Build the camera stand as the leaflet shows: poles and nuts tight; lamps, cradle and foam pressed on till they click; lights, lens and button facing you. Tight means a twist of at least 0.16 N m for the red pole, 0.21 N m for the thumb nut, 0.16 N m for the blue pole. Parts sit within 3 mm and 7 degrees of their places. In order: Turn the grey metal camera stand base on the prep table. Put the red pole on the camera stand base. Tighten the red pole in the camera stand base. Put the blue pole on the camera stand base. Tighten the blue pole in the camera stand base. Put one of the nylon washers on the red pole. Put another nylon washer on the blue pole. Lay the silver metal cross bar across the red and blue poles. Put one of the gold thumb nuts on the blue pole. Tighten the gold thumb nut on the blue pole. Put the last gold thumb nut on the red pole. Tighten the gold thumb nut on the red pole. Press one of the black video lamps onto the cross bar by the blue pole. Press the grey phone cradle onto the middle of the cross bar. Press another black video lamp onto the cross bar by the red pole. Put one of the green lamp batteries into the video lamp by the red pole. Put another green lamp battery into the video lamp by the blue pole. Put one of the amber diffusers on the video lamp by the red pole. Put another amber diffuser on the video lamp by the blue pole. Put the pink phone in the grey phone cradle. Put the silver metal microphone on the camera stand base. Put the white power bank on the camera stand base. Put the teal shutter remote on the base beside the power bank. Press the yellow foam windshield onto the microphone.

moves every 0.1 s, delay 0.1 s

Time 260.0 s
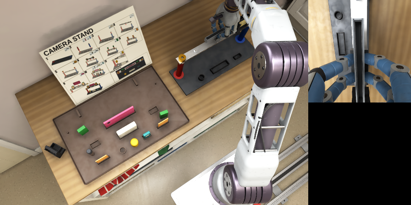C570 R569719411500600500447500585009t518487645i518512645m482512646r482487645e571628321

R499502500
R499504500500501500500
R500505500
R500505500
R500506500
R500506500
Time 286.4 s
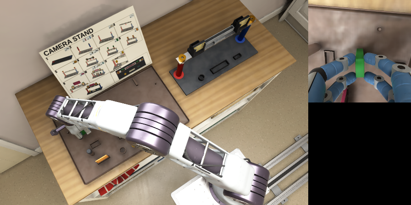C570 R421757316500600500440500580011t519487646i518514646m482513646r482487646e496645286

R502491501
R505482504t500508497i500487495m500488495r500512495
R517475512t500507498i500490496m500491497r500509497
R530473521t500507497i500489495m500490496r500510496
R543469529500501500500t500509496i500487495m500488495r500512495
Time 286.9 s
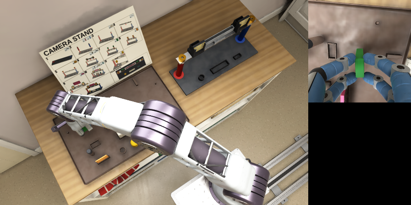C570 R427748320500600500440500580010t519487646i518513646m482513646r482488646e503639287

R550468533t500510495i500485494m500487494r500514494
R554467536500502500500m500486494r500515494
R554468536
R554469537r500514494
R554469537500501499500
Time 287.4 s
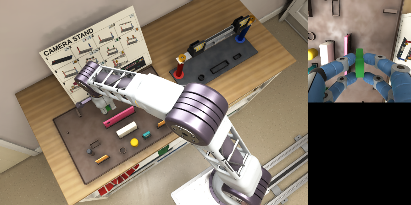C570 R454731338499600500441500581010t519488646i518513646m482513646r482488646e524625291

R554470537
R554470537501502499500
R555471537
R555471537500501499500
R555472537500501499500
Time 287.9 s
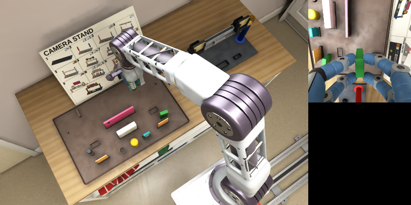C570 R483716357500600500444500583010t519488646i518513646m482513646r482488646e541618292

R555472538500502499500
R555472538
R555473538500501500500
R555474538501501500500
R556475538
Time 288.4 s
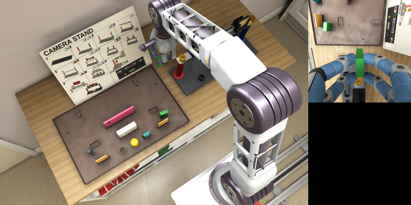C570 R511702376499600500446500584010t519488646i518513646m482513646r482488646e553616295

R556478539500502499500
R557482539
R552491536t499510496i500484493
R545500530
R530510520
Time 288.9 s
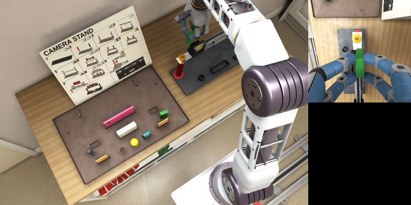C570 R539695394500600499447500585010t518487646i518513646m482513646r482488646e561619304

R516514511
R505510503
hold
hold
hold
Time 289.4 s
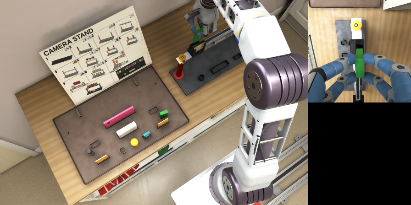C570 R543699397500600499447501585010t518487646i518513646m482513646r482488646e562620307

hold
R500501501
R499503501
R499504501
R500505500
R500505500
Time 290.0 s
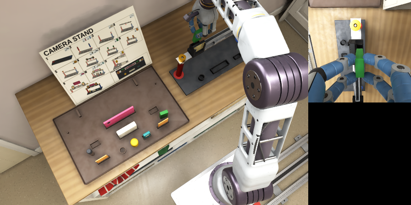C570 R543700397500600499447501585010t518487646i518513646m482513646r482488646e562620307

R500505500
R500505500
R500506500
R500506500
R500505500
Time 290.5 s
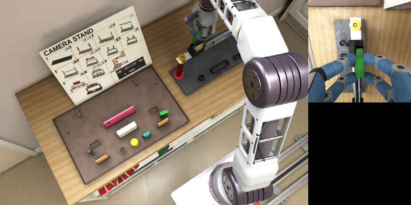C570 R543703398500600499447501585010t518487646i518513646m482513646r482488646e562620308

R500505500
R500505500
R500506500
R500506500
R500506500
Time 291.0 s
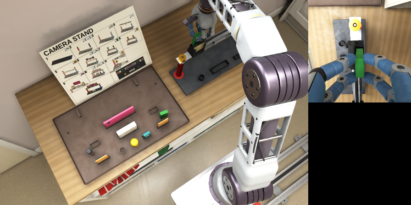C570 R543706398500600500447500585010t518487646i518513646m482513646r482488646e561621308

R500505500
R500505500
R500506500
R500506500
R500505500
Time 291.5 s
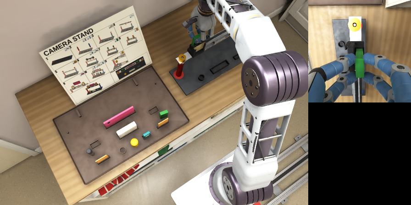C570 R543709398500600499447501585010t518487646i518513646m482513646r482488646e561621309

R500505500
R500506500
R500506500
R500505500
R500505500
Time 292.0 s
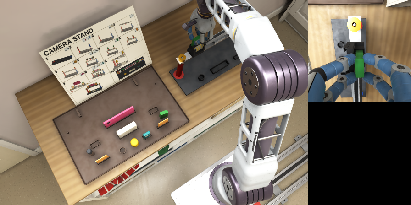C570 R543712398500600499447501585010t518487646i518513646m482513646r482488646e561622310

R500505500
hold
R500500500
hold
hold
Rt500509497
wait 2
Rt500506497i500488495m500490496r500510496
Rt500502499i500497499m500497499r500503499
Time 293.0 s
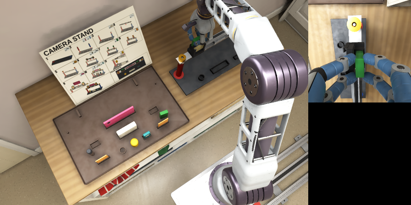C570 R543713398500600499447501585010t518487646i518513646m482513646r482488646e561622310

Rt500499500i500501500m500501500r500499500
hold
Rt500499500r500499500
Rt500498500i500500499m500500499r500499500
Rt500496500i500503499m500503499r500496500
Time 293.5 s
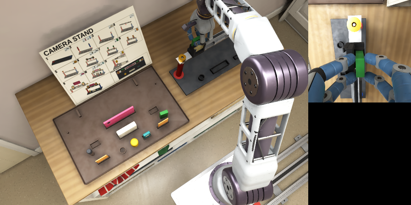C570 R543713398500600499447501585013t518486646i518516646m482515646r482487646e561622310

Rt500494500i500504500m500504500r500494500
Rr500494500
Rt500496500i500501500m500501500r500495500
Rt500499500
Rt500501500i500499500r500500501
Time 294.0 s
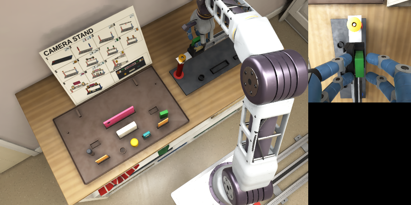C570 R543713397500600499447501585022t518480646i518518646m482518645r482481646e561622310

Rt500500501r500500501
Rt500504499i500494499m500494499r500506499
Rt500499501i500502501m500502501r500499501
R500499500t500497500i500505501m500505501r500495501
R500492500t500492501i500510501m500510501r500490501
R499484497501499500500t500490500i500511500m500511500r500487500
R493479489501495500500t500490500i500511500m500511500r500490500
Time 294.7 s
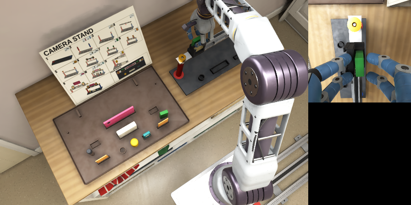C570 R543711397500600500447500585030t518476647i518523647m482523646r482477647e561621308

R487481479500490500500
R483489472500483500500i500504500
R481498467500477500500
R477510461500472500500
R474520457499468500500
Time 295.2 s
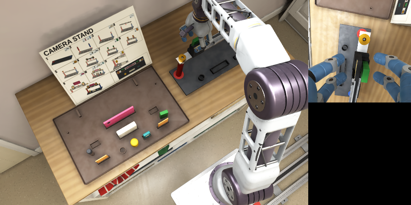C570 R535705385500600501426500567047t518468647i518532646m482532646r482469647e560615296

R473528453499465500500
R472532452500464500500
R472534451500464500500
R472536452500464500500
R473538453499465501500
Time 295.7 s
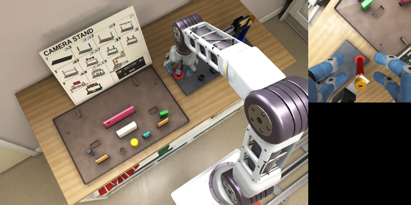C570 R521721361501600500401501511047t518468647i518532646m482532646r482469647e557612286

R474538455499468501500
R476537459500475500500
R480534465500482500500
R487528477
R493522488499497501500
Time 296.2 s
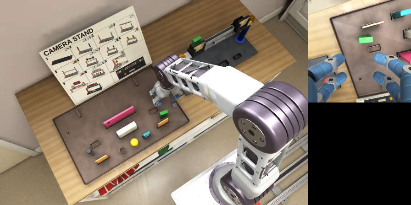C570 R508740340501600500406501465047t518468647i518532646m482532646r482469647e550613285

R497512496
hold
hold
R500501500
R500507499
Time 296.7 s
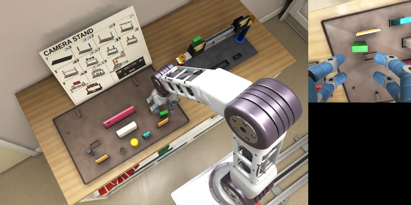C570 R507744338500600500407500465047t518468647i518532646m482532646r482469647e549614287

R500515498500499500500
R500522498
R499524499501499500500
R500522500
R500516500
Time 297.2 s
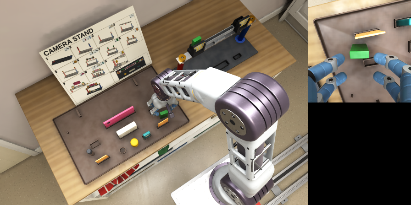C570 R507754338500600500407500463047t518468647i518532646m482532646r482469647e544617292

R500509500
hold
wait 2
Rt500503500i500497500m500497500r500504500
Rt500507500i500493500m500494500r500507500
Rt500510500i500490500m500490500r500510500
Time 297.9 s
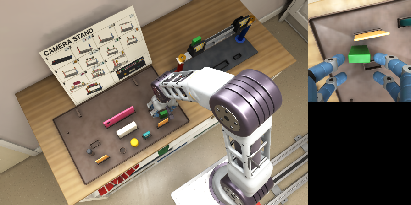C570 R507756338500600500407500463042t518471647i518529646m482529646r482471647e543618294

Rt500511500i500489500m500489500r500511500
Rt500502499i500497499m500497499r500504499
Rt500505498i500492497m500495498r500507497
Rt500509497i500486495m500491497r500510496
Rt500510497m500490497r500510496
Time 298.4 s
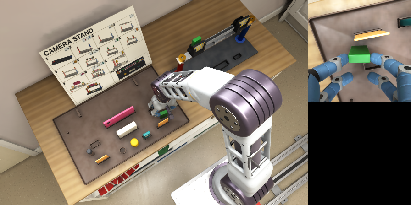C570 R507756338500600500407500463032t518476646i518524646m482519644r482484644e543618294

R501495501t500512497i500484496m500491498r500509498
R502487502m500494499
R507476508
R515468518500499500500i500483495
R525461529
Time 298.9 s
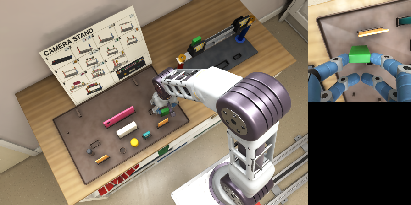C570 R510748341500600500407500463031t518477647i518524647m482509643r482492642e548615290

R531456537500498500500
R535454540500497500500
R536454542500497499500
R537454543500498499500
R537455543500498499500
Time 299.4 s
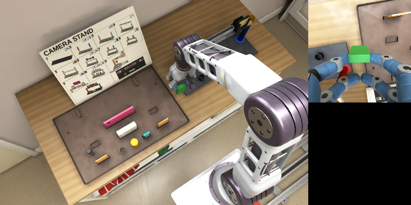C570 R528725361500600500409500459031t518477647i518524647m482509643r482493642e560612287

R538456543500497499500
R538458544500497499500
R539460546500497500500
R541465548500497500500
R543471550501497499500
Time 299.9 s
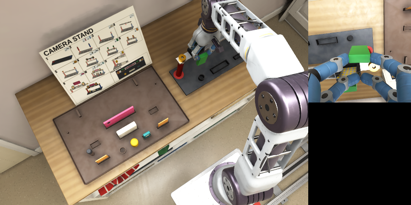C570 R548703384499600499411499455031t518477647i518524647m482509643r482493642e565614295

R544475551501497499500
R545480552500497499500
R547486553500497500500
R547492554501497500500
R548496555501497500500
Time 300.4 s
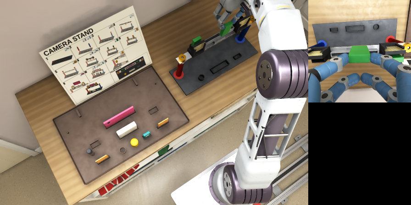C570 R572694411499600500413499450031t518477647i518524647m482509643r482492642e572625317

R545500552
R541505546500498499500
R530509535
R518515521
R508513509
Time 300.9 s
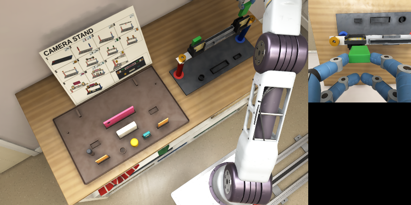C570 R590697431500600499415499448031t518477647i518524647m482509643r482492642e580644338

R502507503
hold
R499499500501500500500
hold
hold
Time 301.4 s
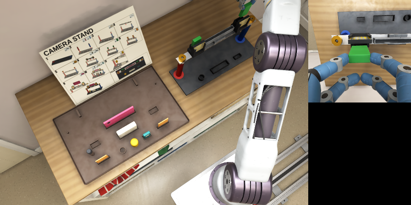C570 R590699432500600500415500448031t518477647i518524647m482509643r482492642e580645338

R499501500
R498502501500501500500
R498503501
R499505501
R500505500
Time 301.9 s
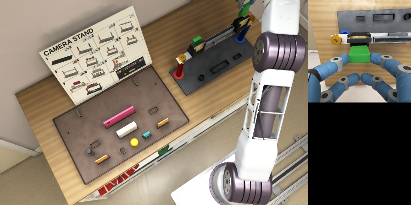C570 R590700432500600500414500448031t518477647i518524647m482509643r482492642e580645338

R500506500
R500505499
R500506500
R500506500
R500506500
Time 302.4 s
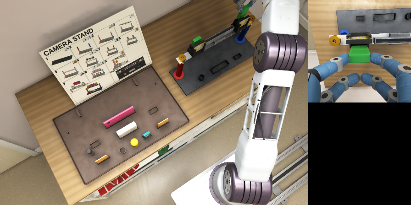C570 R590703432500600500414500448031t518477647i518524647m482509643r482492642e580645338

R500505500
R500505500
R500506500
R500506500
R500506500
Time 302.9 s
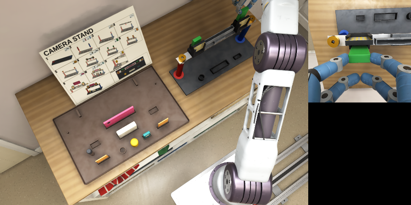C570 R590706432500600500414500448031t518477647i518524647m482509643r482492642e580644338

R500506500
R500505500
R500506500
R500506499
R500506500
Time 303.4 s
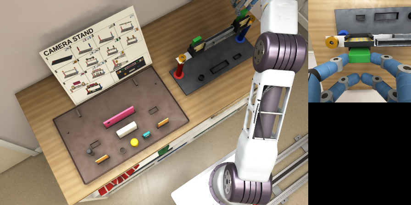C570 R590709432500600500414500448031t518477647i518524647m482509643r482492642e580644338

R500505500
R500506500
R500505500
R500506500
hold
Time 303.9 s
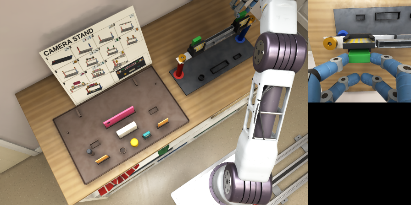C570 R590712432500600500414500448031t518477647i518524647m482509643r482492642e580645338

R500502500
R500500500
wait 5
Rt500508498i500489497
Rt500502500i500497500
Rt500499500i500501500
Rm500501500r500499500
Rt500499499i500501499m500502500r500498500
hold
Rt500496500i500504500m500504501r500496501
Rt500493500i500507500m500513502r500487502
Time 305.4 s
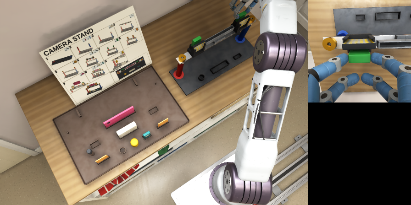C570 R590713432500600500414500448035t518474646i518526646m482510643r482491642e580645338

Rm500517503r500482503
Rt500497500i500504500m500515503r500483503
Rt500501500i500501500m500510502
Rt500501500i500499500r500494501
R500499500r500497501
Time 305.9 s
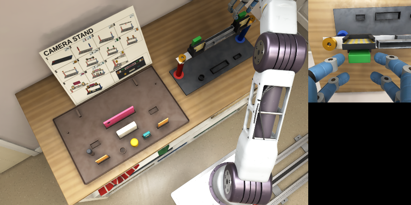C570 R590713432500600500414500448047t518469647i518532646m482528646r482472646e580645338

R500495500m500502500
R500490500i500499500
R500486500
R500486500
R500491500
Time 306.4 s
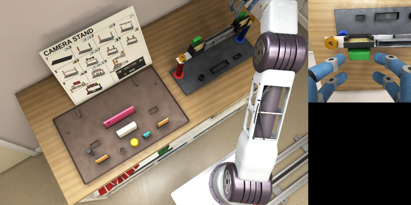C570 R590708432500600500414500448046t518469647i518531646m482531646r482469647e580644338

hold
hold
R493496492t500501500r500501500
R483491483500501500500t500504500i500496500m500496500r500504500
R470487470500505500500t500508500i500493500m500493500r500508500
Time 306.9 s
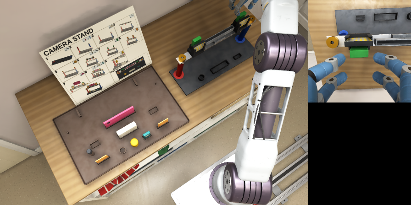C570 R588706430500600500414500448045t518470647i518531646m482531646r482470647e578640335

R461490460499510500500t500510500i500490500m500490500r500510500
R453491452500514500500t500511500i500488500m500489500r500511500
R450493449500517500500t500503499i500496499m500496499r500505499
R449494448499518500500t500506498i500491497m500491497r500510497
R449496448499518501500t500502500i500499500m500499500r500502500
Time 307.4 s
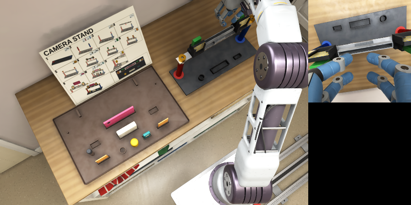C570 R566701408501600501405501468022t518481646i518519646m482519646r482482646e569622312

R449499448499518501500t500499501i500501501m500501501r500500501
R450501448499518501500t500502500i500496500m500497500r500504500
R450507449499518500500t500500501i500501501m500501501r500500501
R450512449499517500500t500501500r500501500
R450515449499517501500t500504499i500495499m500496499r500505499
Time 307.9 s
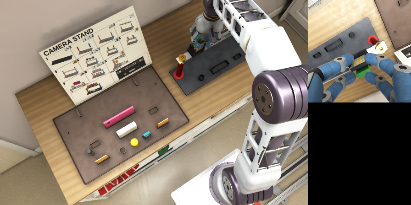C570 R540703382501600500400501500016t518484646i518516646m482517646r482486646e562614292

R451516450500518501500t500501500i500499500m500499500r500498500
R451516450500518501500t500499500
R450517450499517500500t500498501m500501501r500496501
R451517449499517501500
R451518450499518501500
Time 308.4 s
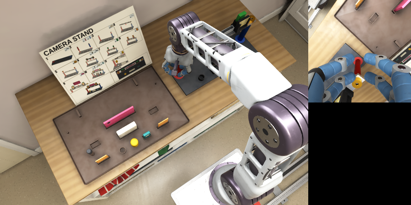C570 R514711356501600500405501530015t518484647i518515646m482516646r482484647e558611280

R451517450499518501500
R450518450499517501500
R451518449499517501500
R451519450499518500500
R451519451499518500500
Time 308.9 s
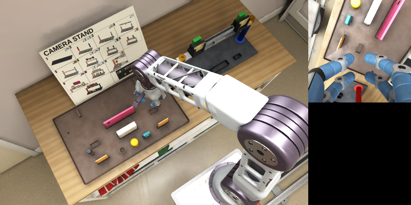C570 R489720330501600500418500558015t518484647i518516646m482516646r482484647e550611276

R450519451499517501500
R450520451500517501500
R450521450500517501500
R450521451499516501500
R451521452499513501500
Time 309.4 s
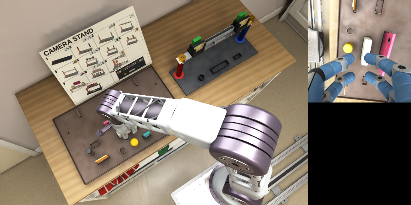C570 R464731304501600501440500580015t518484647i518516646m482516646r482484647e534616273

R455521455499508501500
R461521460499504501500
R472520473
R483519486
R493511495
